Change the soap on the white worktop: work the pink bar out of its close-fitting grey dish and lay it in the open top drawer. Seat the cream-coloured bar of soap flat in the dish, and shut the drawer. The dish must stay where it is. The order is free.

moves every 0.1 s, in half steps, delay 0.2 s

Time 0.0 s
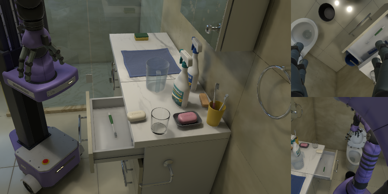C537 R415626453500600500555500583126t518426647i518574647m482574647r482426647e381563528

hold
R510502501502504500500t500506500i500494500m500494500r500506500
R528508504504512500500t500512500i500489500m500489500r500511500
R550514505508520499500t500511500i500489500m500489500r500511500
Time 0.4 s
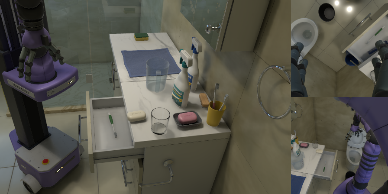C537 R417627453500600501557499582124t518430647i518570647m482570647r482430647e381563528

R569520508512528497500t500509499i500490499m500490499r500510499
R579524507512532497500t500506500i500489500m500489500r500511500
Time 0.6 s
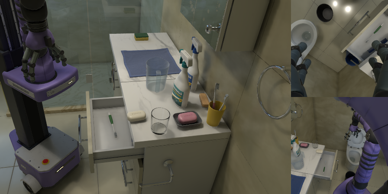C537 R421628454500600503562497578111t518437647i518563647m482563647r482437647e383564525

R581524509512532497500t500505500i500489500m500489500r500511500
R583524509514534497500t500505500i500488500m500488500r500512500
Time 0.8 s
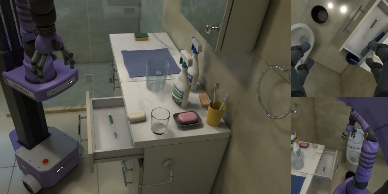C537 R432631455502600509573492568098t518442647i518556647m482556647r482444647e387566521

R583524509514534497500t500507500i500489500m500489500r500511500
R581524509514532497500t500508500i500489500m500489500r500511500
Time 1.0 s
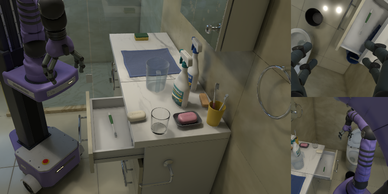C537 R439633456504599513580489560090t518444647i518550647m482550647r482450647e391568517

R581524511514534497500t500508500i500490500m500490500r500510500
R581524509514534497500t500509500i500495500m500495500r500505500
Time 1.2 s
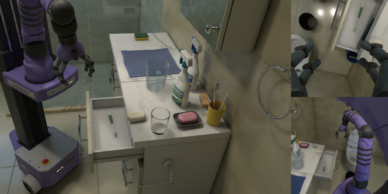C537 R448636457507598517586486549079t518449647i518544647m482544647r482456647e395570513

R581524509512534497500t500509500i500496500m500496500r500504500
R581524509512534497500t500509500
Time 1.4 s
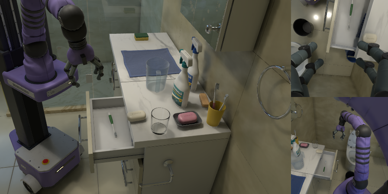C537 R460639458510597522593482533067t518456647i518539647m482539647r482461647e400573509

R581524509512534495500t500507499i500484497m500484497r500516497
R583524509514534495500t500501500i500499500m500499500r500501500
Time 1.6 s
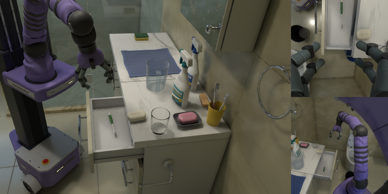C537 R469642459514596525596480519060t518462647i518537647m482537647r482463647e404576507

R581524509514532497500t500501500
R581524511514532497500
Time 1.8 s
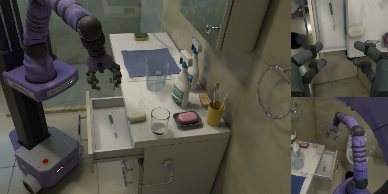C537 R478645460519594528598479506053t518463646i518532646m482532646r482468646e408579504

R581524511512534497500
R581524509512534497500
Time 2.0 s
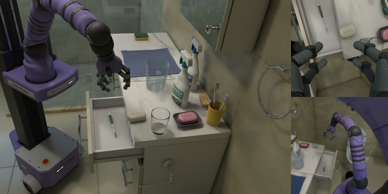C537 R487648462523593530597478492057t518463647i518536647m482536647r482464647e413583502

R581524509514534495500
R581524509514534495500
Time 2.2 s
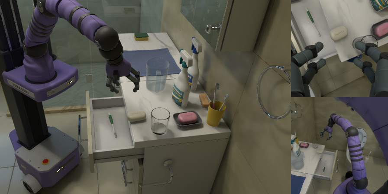C537 R494650462526591531596478482057t518463647i518536647m482536647r482464647e418587500

R581522511512534497500
R579524511512534497500
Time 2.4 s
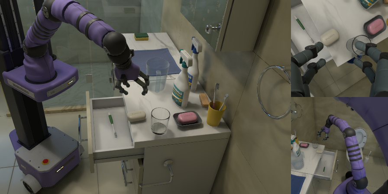C537 R506653464533589532591479465057t518463647i518536647m482536647r482464647e422591499

R575522509512534497500
R573522509514534497500
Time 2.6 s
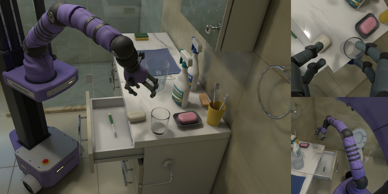C537 R515656465538587531586480453057t518463647i518536647m482536647r482464647e426595499

R575524509514534497500
R575528511512534495500
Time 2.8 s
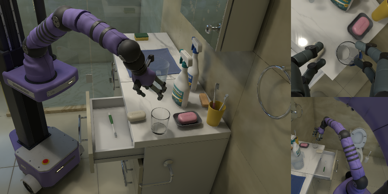C537 R521657466541586531581482444057t518463647i518536647m482536647r482464647e431600498

R577532513512534495500
R577538513514534497500
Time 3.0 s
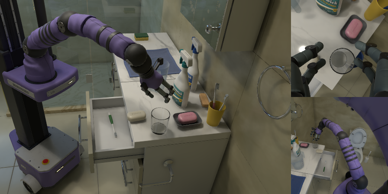C537 R530661467546584529572484433057t518463647i518536647m482536647r482464647e435604499

R577544513514534497500
R573546515512534497500
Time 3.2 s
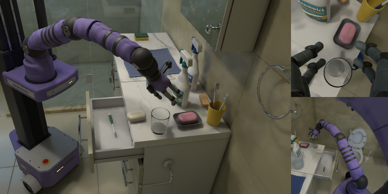C537 R538665468550582528563487423057t518463647i518536647m482536647r482464647e439610499

R569548518512534497500
R565550516512532497500
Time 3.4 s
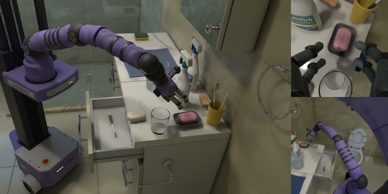C537 R547670470554580525552491415057t518464647i518536647m482536647r482464647e443616500

R561552516512532497500
R551544515510528497500
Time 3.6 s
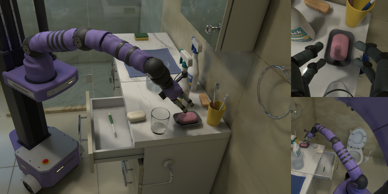C537 R556677472558578521539496408057t518463647i518536647m482536647r482464647e447622502

R537532512508520497500
R520518505504510498500
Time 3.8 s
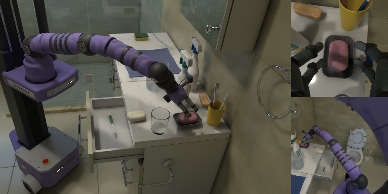C537 R560681473560578518531499405057t518463647i518536647m482536647r482464647e450627504

R508506501502504498500
hold
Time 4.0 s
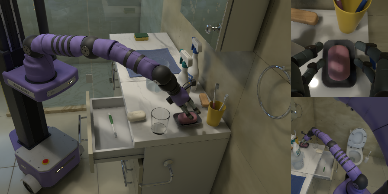C537 R563683474562577517527500404057t518463647i518536647m482536647r482464647e452631504

hold
hold
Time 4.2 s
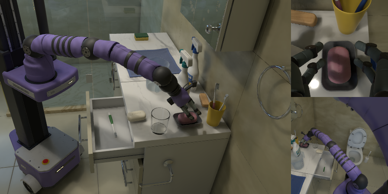C537 R563683474562576517526500403057t518463647i518536647m482536647r482464647e452630504

hold
R498512502498500502500t500501500i500498500m500498500r500502500
R498524502498500504500i500499500m500499500r500501500
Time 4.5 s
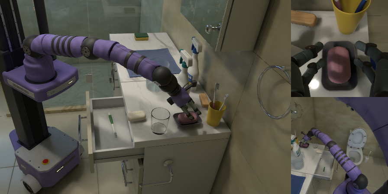C537 R563683474562576517526500403057t518463647i518536647m482536647r482464647e452630504

R498530504498502506500
R498526502498502506500
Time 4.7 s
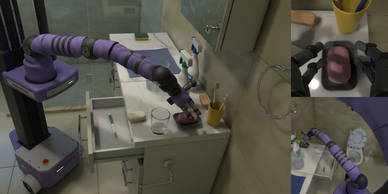C537 R563685474561577516526500403056t518464647i518536647m482536647r482464647e452631504

R498516502
R500510498
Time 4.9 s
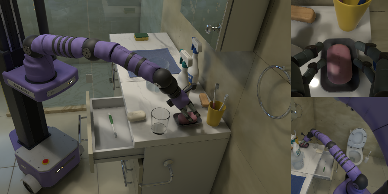C537 R563689475559579516525500403055t518464647i518536647m482536647r482464647e453633505

R500504498
R500506496t500503500i500497500m500498500r500503500
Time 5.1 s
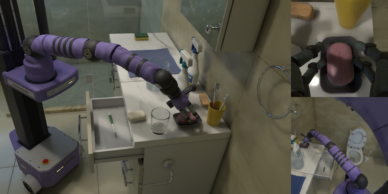C537 R563690475559579515525500403055t518464647i518536647m482535647r482464647e453634505

R498506500t500507499i500490498m500490498r500510498
R496508504t500515497i500478495m500478495r500522495
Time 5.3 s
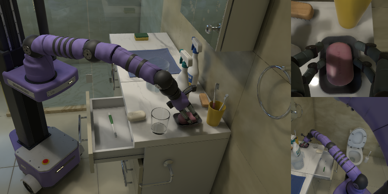C537 R563690474559579515525500403055t518464647i518536647m482535647r482464647e453634505

R498508502t500524492i500466487m500464487r500536487
R500508498t500523491i500468486m500459484r500540484
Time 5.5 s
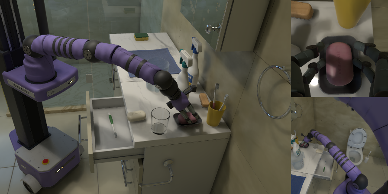C537 R562691475559579515525500403038t518472645i518526645m482534646r482467646e453633505

R500512498t500513495i500481492m500461485r500538485
R498512502t500484507i500524510m500494501r500506501
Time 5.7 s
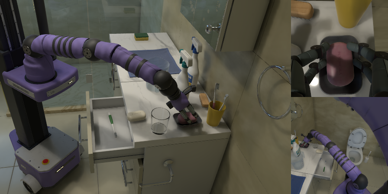C537 R563691474559579515525500403000t518489640i518503636m482532646r482468646e453634505

R498514502i500526511m500493501r500507501
Rm500492501r500508501
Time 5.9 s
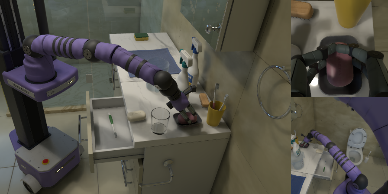C537 R563691474559579515525500403001t518487641i518504638m482532646r482468646e453633505

Rm500490500r500509500
R500514500m500488499r500511499
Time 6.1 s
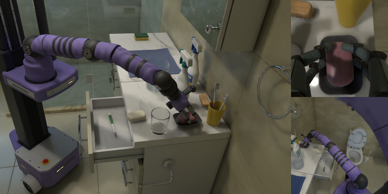C537 R562691475559579515525500403034t518474646i518524646m482534647r482467647e453633505

Rm500487498r500512499
Rm500486498r500513499
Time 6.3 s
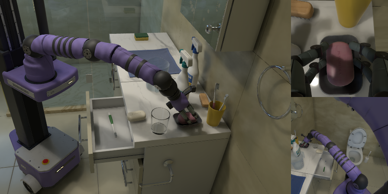C537 R562691475559579515525500403038t518473647i518527646m482533648r482467647e453633505

R500512500t500496500i500504500m500489498r500509499
R500502500r500510499
R500490500m500488497r500510498
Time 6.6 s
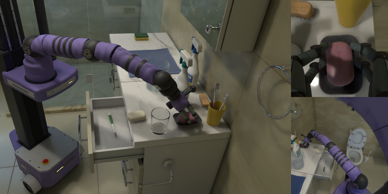C537 R562691475559579515525500403039t518472647i518528646m482533648r482467648e453633505

R498474500
R496458498m500487497
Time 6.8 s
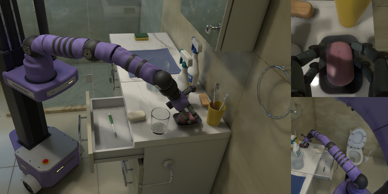C537 R562690475559579516525500403045t518469647i518530647m482533648r482467648e453633505

R492442497r500512497
R488432495m500487497r500513497
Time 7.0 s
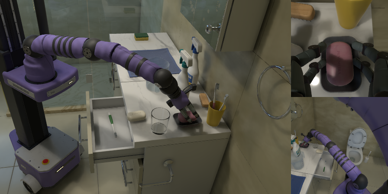C537 R562686475559579515525500403046t518469647i518531647m482533647r482466648e452631505

R488438497
R490458499r500514496
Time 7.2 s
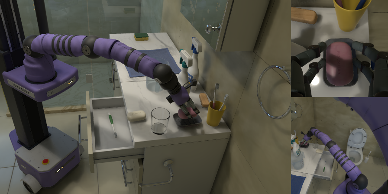C537 R561679474559579515525500403046t518469647i518531647m482533647r482466647e451627505

R496480500m500486496
Rr500515496
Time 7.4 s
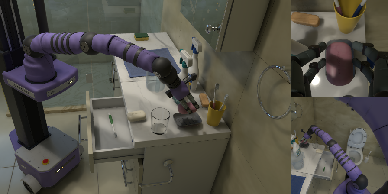C537 R560673474559579515525500403046t518469647i518531647m482533647r482467647e450625505

hold
hold
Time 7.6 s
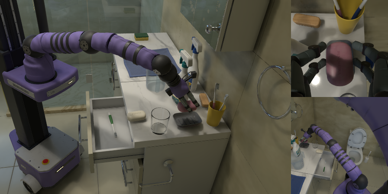C537 R560673474559579515525500403046t518469647i518531647m482533647r482467647e450624505

R500498500m500485496r500516496
R498496500
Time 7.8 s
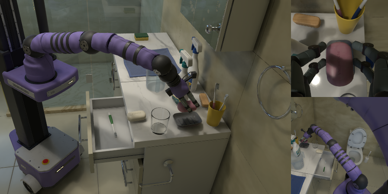C537 R560673474559579515525500403046t518469647i518531647m482533647r482467647e450624505

R478480497r500517496
R454458495500502502500
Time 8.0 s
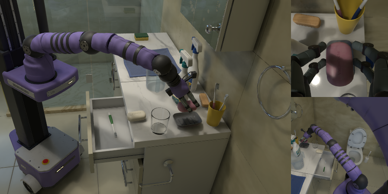C537 R559673474559579515525500403046t518469647i518531647m482533646r482467646e450624505

R429444492498504502500m500484496
R415446491498504504500m500483497r500517496
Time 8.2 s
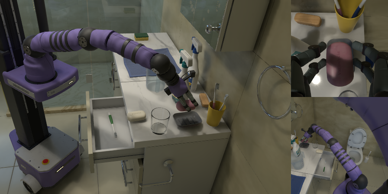C537 R553667473559580515524500403046t518469647i518531647m482533646r482467646e446615506

R401456488500504504500r500518496e435400520
R397472487500504504500
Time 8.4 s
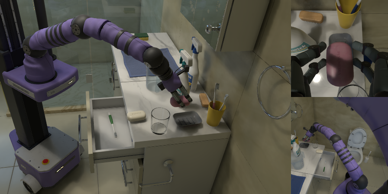C537 R546663472558580513523500403046t518469647i518531647m482533646r482467646e439602508

R395490489500504504500r500519496
R395508489500504506500m500482496
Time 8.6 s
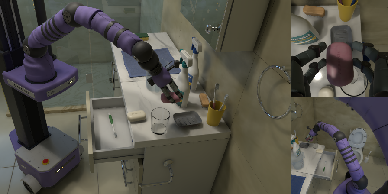C537 R534660471558581512521500402046t518469647i518531647m482533647r482467646e432592510

R395522489500504506500r500519496
R397532489498504504500m500481496r500519496
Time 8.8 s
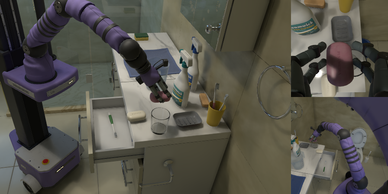C537 R520661469556582511519500402046t518469647i518531647m482533647r482467647e425585511

R397534489498504504500
R399534488500504504500r500520496
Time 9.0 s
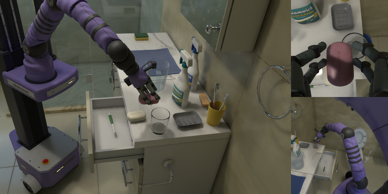C537 R508665467556582510517500402046t518469647i518531647m482533647r482467647e418580512

R401536488500504506500m500480496
R403538488500504506500
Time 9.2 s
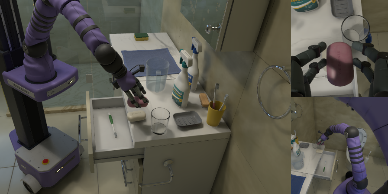C537 R500668467555583509516500401046t518469647i518531647m482533647r482467647e412577512

R409552490500504504500
R419566491500504504500m500479495r500521495
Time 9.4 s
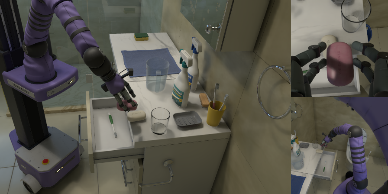C537 R487674465554584508514500401046t518469647i518531647m482533647r482467647e408575512

R443584494500504506500
R468596496498506506500
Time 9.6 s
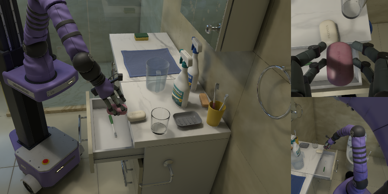C537 R480680464553584507513500401046t518469647i518531647m482533647r482467647e405575510

R484604499498506504500m500478494r500522494
R494604500500504504500
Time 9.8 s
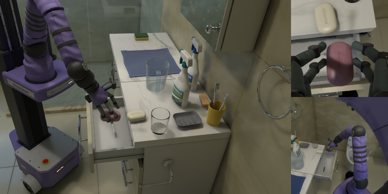C537 R476693464551586505510500401046t518469647i518531647m482533647r482467647e406578505

R500596500
R500588500498502502500m500478494
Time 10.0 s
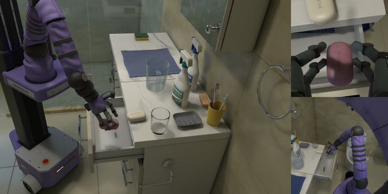C537 R475705464550586505509501400046t518469647i518531647m482533647r482467647e408583499

R498578500r500523494
R500568502m500477494e501548450
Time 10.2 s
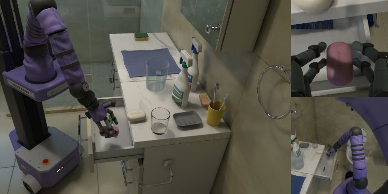C537 R475712464550587504509500400046t518469647i518531647m482533647r482467647e410589492

R500552500r500523493e499540460
R500536500e496530470
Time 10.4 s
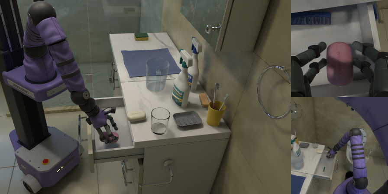C537 R475720464550587504508500400046t518469647i518531647m482533647r482467647e410594486

R500526500e495524478
R500522500m500476493r500524493e495520480
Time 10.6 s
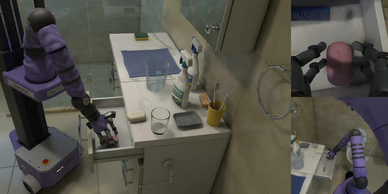C537 R475725464550587504508500400046t518469647i518531647m482533647r482468647e409598483

R498512500e497512488
hold
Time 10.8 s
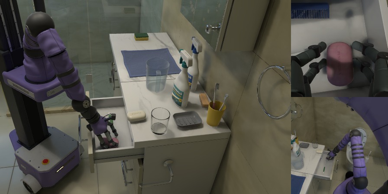C537 R475727464550587504508500400046t518469647i518531647m482533647r482468647e409600480

hold
Rm500475493
